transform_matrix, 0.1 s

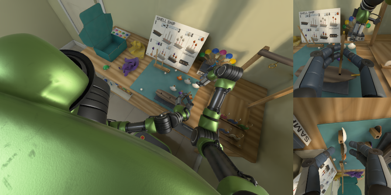R 650 -44 885, 3 32 -95, -100 -1 -3, 35, tips 0 -27 145, 12 25 146, -12 25 147. L 444 -8 936, 97 15 -17, 12 -98 -16, 1, tips 0 9 145, 12 -9 146, -12 -9 146. Base. Camera 85 34 1493, 37 24 -90, 55 -84 0
right matrix: 0.020 -0.999 0.026 0.650 -0.946 -0.010 0.324 -0.044 -0.324 -0.031 -0.946 0.885; gripper: 0.035; thumb: 0.000 -0.027 0.145; index: 0.012 0.025 0.146; middle: -0.012 0.025 0.147
left matrix: 0.191 0.121 0.974 0.444 -0.135 -0.980 0.148 -0.008 0.972 -0.159 -0.171 0.936; gripper: 0.001; thumb: 0.000 0.009 0.145; index: 0.012 -0.009 0.146; middle: -0.012 -0.009 0.146
base: 0.000 0.000 0.000

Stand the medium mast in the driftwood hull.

right matrix: 0.020 -0.999 0.025 0.650 -0.946 -0.011 0.324 -0.043 -0.323 -0.030 -0.946 0.885; index: 0.012 0.026 0.146; middle: -0.012 0.026 0.147
left matrix: 0.190 0.121 0.974 0.445 -0.134 -0.980 0.148 -0.008 0.973 -0.159 -0.170 0.935; gripper: 0.000; thumb: 0.000 -0.007 0.137; index: 0.012 0.005 0.140; middle: -0.012 0.005 0.140
